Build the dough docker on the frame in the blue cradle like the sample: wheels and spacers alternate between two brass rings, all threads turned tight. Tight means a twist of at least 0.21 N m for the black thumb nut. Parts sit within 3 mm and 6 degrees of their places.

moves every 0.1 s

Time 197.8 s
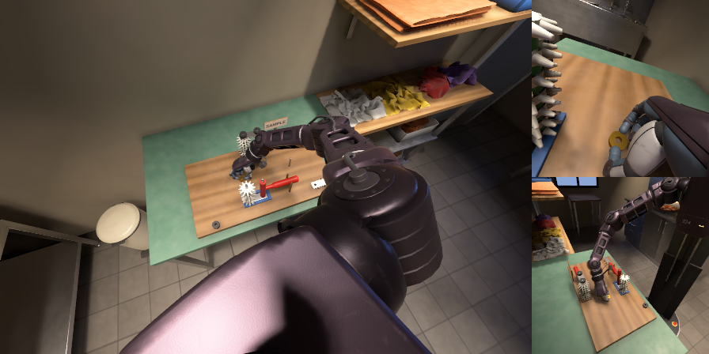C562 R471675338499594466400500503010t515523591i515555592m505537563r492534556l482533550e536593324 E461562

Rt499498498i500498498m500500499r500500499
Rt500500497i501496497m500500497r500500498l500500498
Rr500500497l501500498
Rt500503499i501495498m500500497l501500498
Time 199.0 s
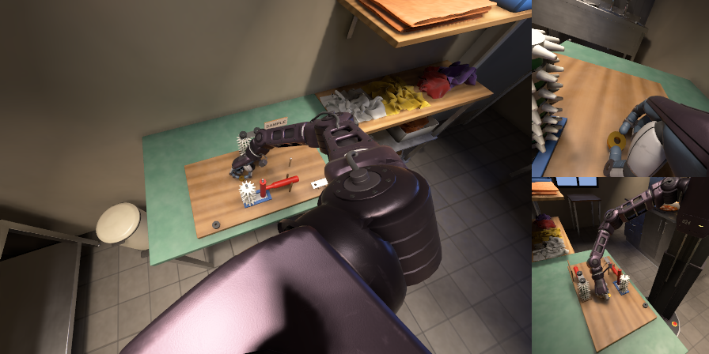C562 R472671338499594466400500503010t514523591i515554591m505537555r492534550l482534545e539590325 E461562

R501461494500493500500t500501499r499501501e514473512
R503453488500486500500t500502499e515470511
R505449482499480500500t500503499i501497499r500501500e513471509
R507450476499472500500i501496499m500500499r500500499
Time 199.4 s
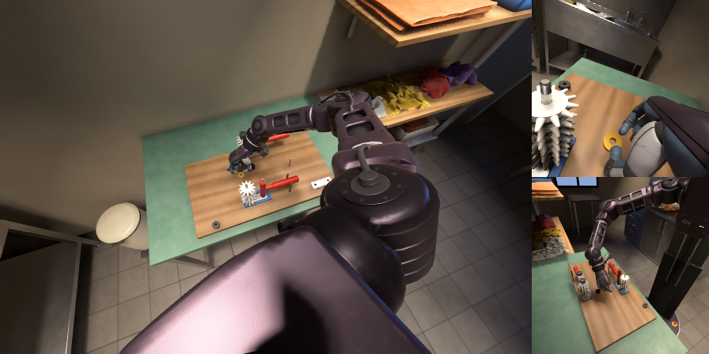C562 R473654334505594467401500486008t515524590i515552591m505537556r491535550l482534545e544579330 E461562

R509455472499468499500t500504499i501495499m500500498r500500498l500501499
R510462469500464499500t500504499i500495499r500501498
R508473474500469500500t500503501i500500501m500500507r500499506l500499505
R504487485499481500500t500502502
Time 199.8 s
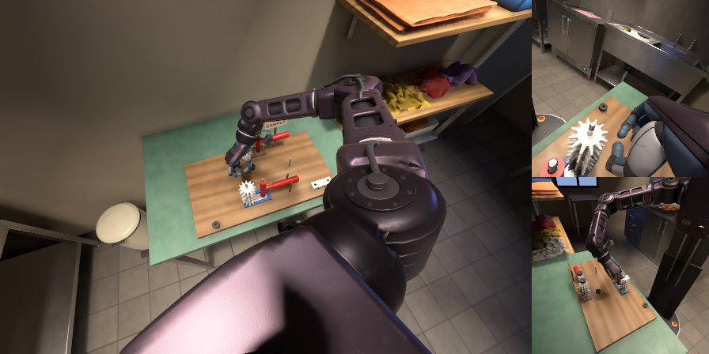C562 R477639324518594472416501446001t515528589i516547590m505537556r492535550l482534545e545573332 E461562

R501496494t500498501i500501501m500500506
Rt500501499i500497499m500500501r500500501l501500501
R500500499500500500500t499500500i500501500m500500501r500500501l501500501
R500506503503500502500t500499501i499503501
